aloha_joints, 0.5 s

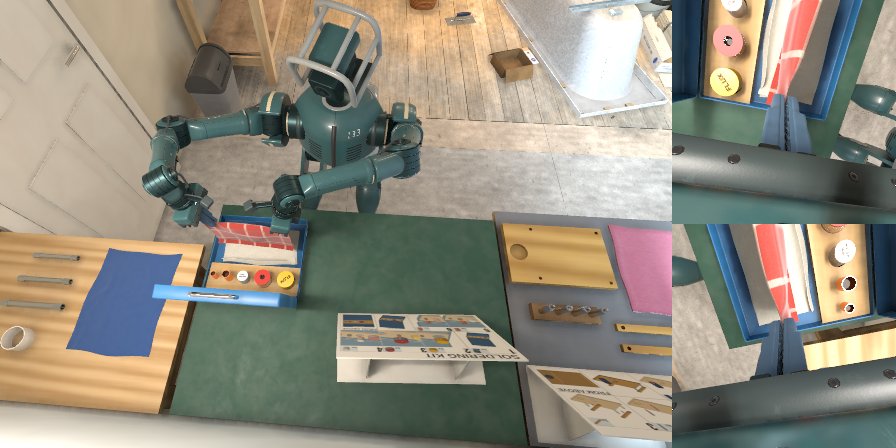R joints 116 58 -89 84 -64 107 -59, 458 -314 1038, -1 25 -97, 100 5 0, 2. L joints 126 -2 -103 64 -45 80 -25, 456 -116 1043, 1 -27 -96, -100 -4 0, 2. Torso joints 259. Base. Camera 848 110 1899, -44 -7 -89, -13 99 -1
[2.193, -0.033, -1.804, 1.120, -0.794, 1.390, -0.431, 0.02, 2.027, 1.014, -1.561, 1.472, -1.117, 1.863, -1.032, 0.02, 0.259, 0.000, 0.000, 0.000]

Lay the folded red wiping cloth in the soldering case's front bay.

[2.120, -0.031, -1.841, 1.106, -0.838, 1.341, -0.464, 0.00, 1.945, 0.960, -1.576, 1.387, -1.167, 1.793, -1.099, 0.00, 0.259, 0.000, 0.000, 0.000]
